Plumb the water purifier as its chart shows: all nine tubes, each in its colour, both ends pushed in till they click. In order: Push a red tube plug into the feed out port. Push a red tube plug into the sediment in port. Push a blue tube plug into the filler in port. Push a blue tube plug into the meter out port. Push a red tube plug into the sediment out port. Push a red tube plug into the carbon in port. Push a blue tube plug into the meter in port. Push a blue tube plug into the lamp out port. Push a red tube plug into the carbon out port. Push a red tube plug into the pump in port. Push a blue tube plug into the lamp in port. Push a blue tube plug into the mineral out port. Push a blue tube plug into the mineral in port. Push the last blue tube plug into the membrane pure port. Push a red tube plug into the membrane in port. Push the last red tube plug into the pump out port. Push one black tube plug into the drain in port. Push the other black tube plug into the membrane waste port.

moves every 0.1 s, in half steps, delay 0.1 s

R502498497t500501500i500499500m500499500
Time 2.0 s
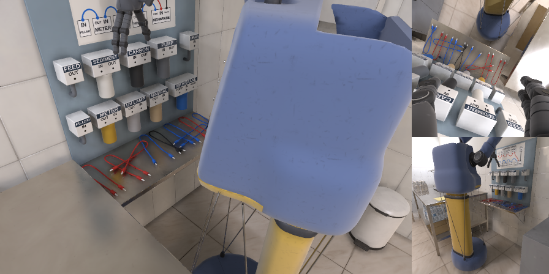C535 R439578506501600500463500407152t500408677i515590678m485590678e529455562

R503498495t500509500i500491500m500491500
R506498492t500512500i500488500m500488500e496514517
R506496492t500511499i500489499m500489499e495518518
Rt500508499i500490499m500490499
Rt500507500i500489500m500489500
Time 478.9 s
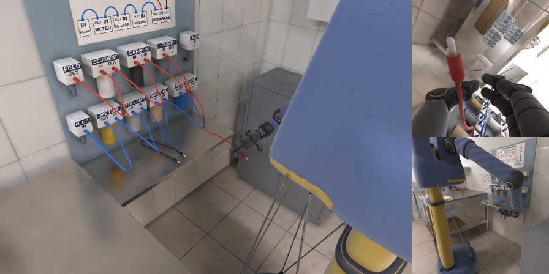C535 R547724530423520439526423442003t500487676i515512679m485512678e680611550

R494530501
R499512502
R498502499
hold
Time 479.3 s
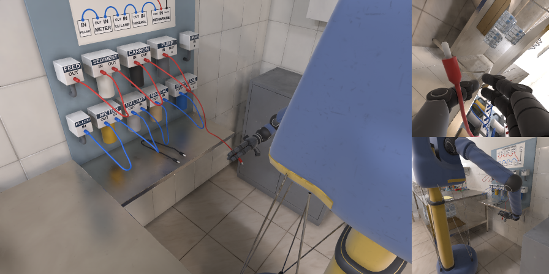C535 R546731531423519439526422442003t500487677i515512679m485512678e674616548

hold
hold
hold
hold
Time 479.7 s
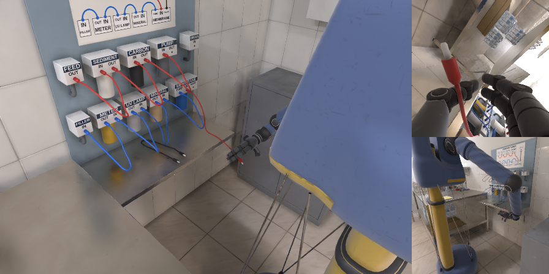C535 R546731532423520439526423442003t500487677i515512679m485512678e674616548

hold
hold
R503502495t500493500i500507500m500507500
R507506493t500485500i500515500m500515500
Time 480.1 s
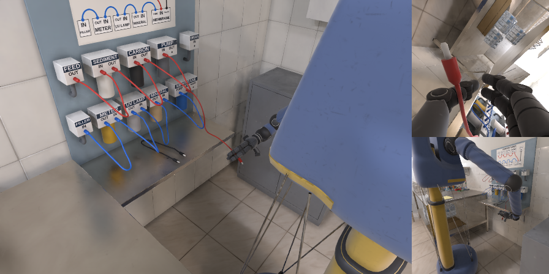C535 R546731532423520439526423442003t500486677i515512679m485512678e674616548

R515514488t500482500i500518500m500518500
R519520486
R526526484
R528528480
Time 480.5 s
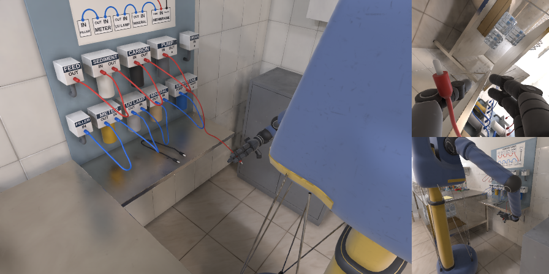C535 R549735529423520439526423442039t500468677i515529679m485529678e675618547

R532532478
R531532480500502500500
R526528486492504497500
R524524490483510493500
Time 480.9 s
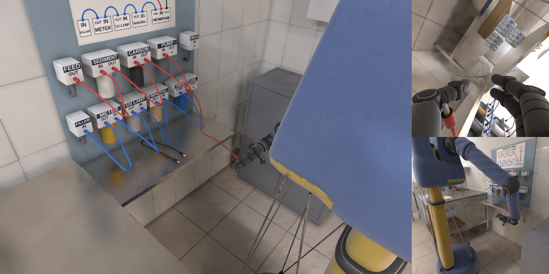C535 R555741526423520439526423442041t500467677i515531679m485531678e676621544

R520514499470518487500
R517508504457524481500
R513500513445530478500
R510496517439534476500
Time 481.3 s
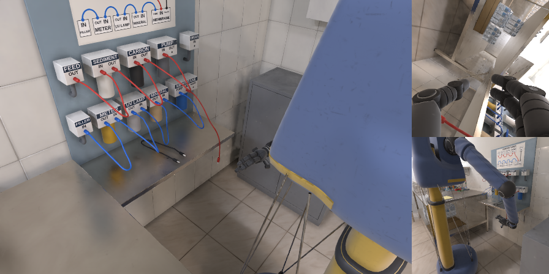C535 R559745526418515445512410457041t500467677i515531679m485531678e681627537

R511494519436536474500
R508494520436536474500
R508494520436536474500
R508492520436538476500
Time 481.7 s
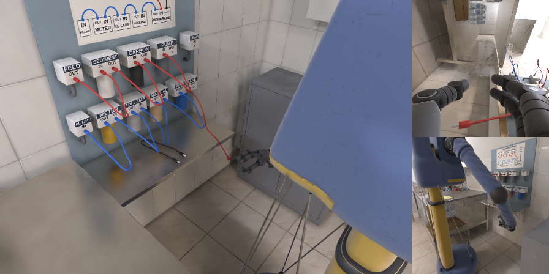C535 R561744531409511460488401501041t500467677i515531679m485531678e692634523

R507490522437538475500e553520429
R504490522436538474500e548514436
R499490526436536474500
R499492526435536475500
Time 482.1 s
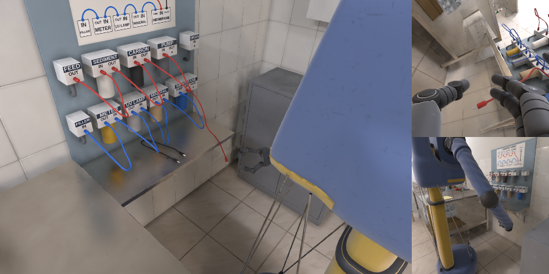C535 R562743536403515480476416549041t500467677i515531679m485531678e703637509

R497490529436538474500
R498490528437536475500
R497488529437536475500
R495488528437536475500
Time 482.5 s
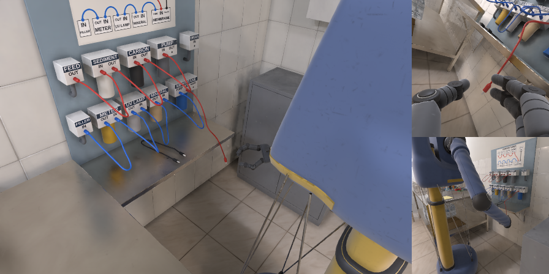C535 R562742543404528495482454587041t500467677i515531679m485531678e710639498

R497490527444532476500e509500490
R497490522451528479500
R499494516465520484500
R497494508478512490500
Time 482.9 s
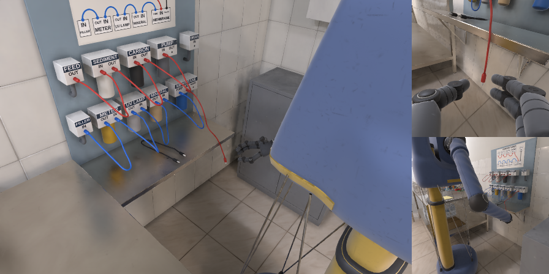C535 R561741549410544502499495600041t500467677i515531679m485531678e712640495

R499496504491506496500
hold
hold
hold
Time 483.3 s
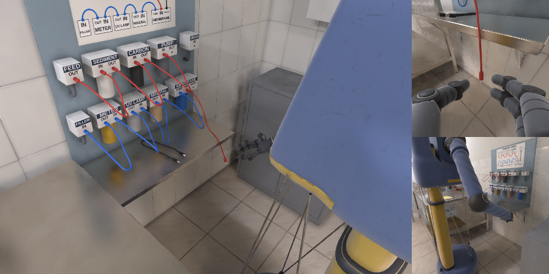C535 R561741551412548502505505600041t500467677i515531679m485531678e712640494

R492502497t500501499i500499499m500499499
R485510497503498499500t500502499i500498499
R469520499506496502500t500505499i500496499m500497499
R454526503508496503500t500503500i500497500m500497500
R446528502508496503500i500499500m500499500
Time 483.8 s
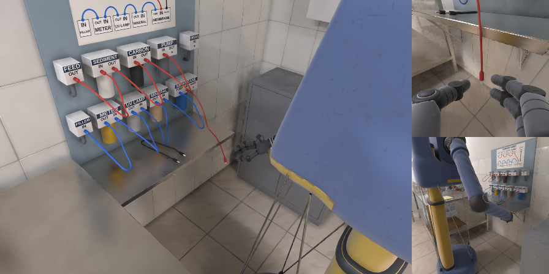C535 R556745551412547502503502600036t500470676i515528678m485529678e705644495

R446528505506498502500t500504499i500496499m500496499
R450528502504498501500t500500501i500501500m500500501
R458522501t500503500i500498500m500498500
R469512499503500499500m500499501
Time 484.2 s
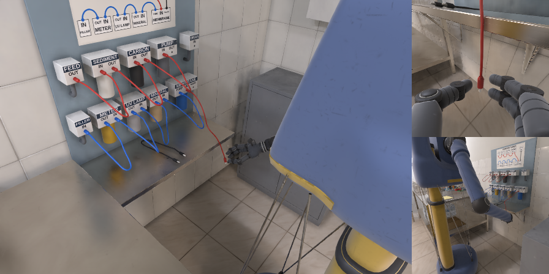C535 R547750552411545502502499600031t500473676i515526677m485527677e697649496

R482506498t500505500i500496501m500495500
R491502499t500505500
Rt500504500i500496500m500495500
Rt500505500i500494500m500495500
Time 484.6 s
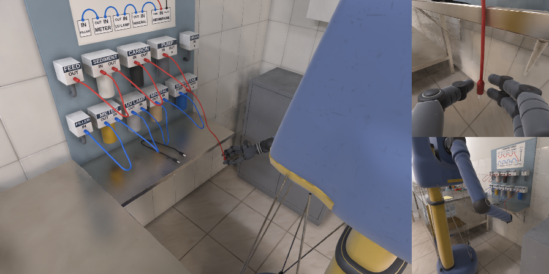C535 R542753552411545502501498600024t500477676i515524678m485523678e693651496

Rt500504500m500495500
R499496497t500504500i500495500m500495500
Rt500504500i500495500m500495500
Rt500505500i500495500m500495500
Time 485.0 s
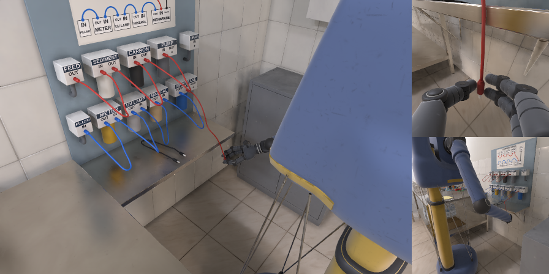C535 R542753552411546502502498600014t500482676i515518678m485518678e693651496

Rt500499500i500495500m500500499
Rt500501499i500499499m500498499
R501494498503498499500t500506497i500496498m500495498
R505482496506496499500t500513495i500494497m500491497
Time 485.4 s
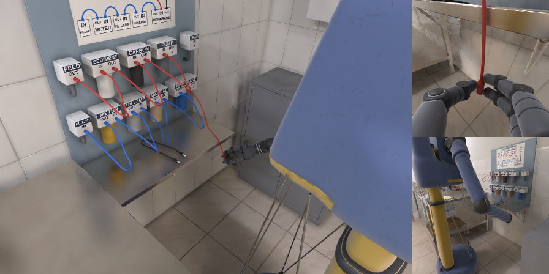C535 R542753552411546502502498600011t500482677i515514679m485517678e693651496

R509466494510492500500t500517494i500489496m500487496
R518440488516484498500t500515494
R524416485523476498500e557438548
R530392481530468499500i500488495m500487495
